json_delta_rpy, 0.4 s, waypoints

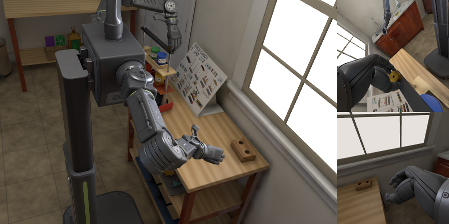R 371 -330 302, 46 54 -71, 77 -64 0, 24, tips 13 21 104, 18 58 106, 3 58 105, -11 58 103, -23 60 91. L 454 309 420, -1 0 -100, 5 100 0, 26, tips 12 -20 104, 18 -59 106, 3 -58 105, -11 -52 102, -23 -53 92. Base. Camera -264 -1059 1240, 38 68 -63, 91 -40 11

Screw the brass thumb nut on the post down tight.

{"right": {"position": {"x": -0.4, "y": 0.4, "z": 0.3}}, "left": {"position": {"x": -0.6, "y": 0.5, "z": -0.5}, "rotation": {"roll": 0.1, "pitch": -0.3, "yaw": 44.7}, "grip": 0.47, "thumb": {"thumb_x": 0.6, "thumb_y": 5.6, "thumb_z": 0.0}, "index": {"index_x": 0.1, "index_y": -6.3, "index_z": 0.1}, "middle": {"middle_x": -0.1, "middle_y": -6.8, "middle_z": 0.1}, "ring": {"ring_x": 0.0, "ring_y": -12.0, "ring_z": 0.0}, "little": {"little_x": 0.0, "little_y": -12.5, "little_z": 0.0}}}
